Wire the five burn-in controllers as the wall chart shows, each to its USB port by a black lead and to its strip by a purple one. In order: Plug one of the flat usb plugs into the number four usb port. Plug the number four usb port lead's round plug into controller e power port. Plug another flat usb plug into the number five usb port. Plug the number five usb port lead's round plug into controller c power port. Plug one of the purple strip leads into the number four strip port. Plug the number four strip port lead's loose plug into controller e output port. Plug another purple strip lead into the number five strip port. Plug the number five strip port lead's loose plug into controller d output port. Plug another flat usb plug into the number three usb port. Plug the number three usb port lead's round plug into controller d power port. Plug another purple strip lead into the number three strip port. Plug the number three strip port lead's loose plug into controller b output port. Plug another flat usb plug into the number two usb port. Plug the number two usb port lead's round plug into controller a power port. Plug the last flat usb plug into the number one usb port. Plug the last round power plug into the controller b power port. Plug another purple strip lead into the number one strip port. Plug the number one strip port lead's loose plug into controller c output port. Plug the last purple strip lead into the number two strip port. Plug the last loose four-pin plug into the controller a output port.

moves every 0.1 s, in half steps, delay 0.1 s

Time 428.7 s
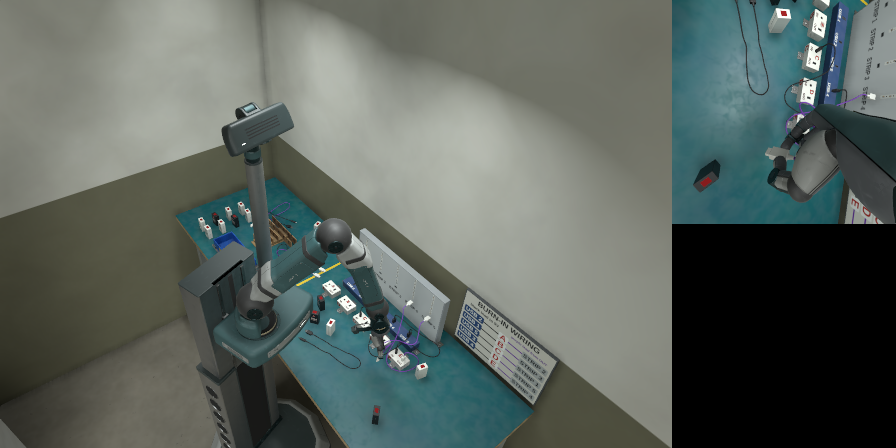C540 R547858490519579442511557581004t518533607i518559609m506545562e501718493

R560478492509522471500
R560478490509520471500
R560478490509520471500t502517490i504483488m500500501
R563480488509520471500t501514492i503485491
R561480486511520471500t502517490i504483488
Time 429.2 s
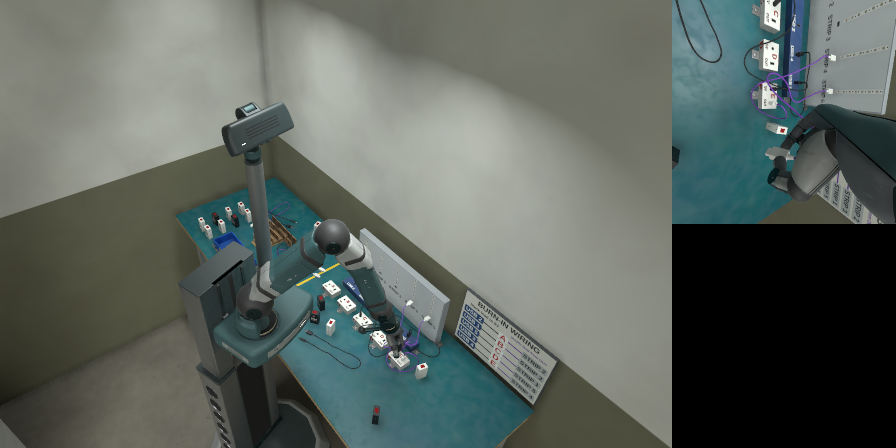C540 R563852487528577443541544580004t518533607i518559609m506545563e501718490

R561478486511520469500t501515491i503484489
R561478486511520469500i502484490
R561478486513518470500
R561478484513518470500t502518489i503482487
R559478483513516472500t502520488i502479485
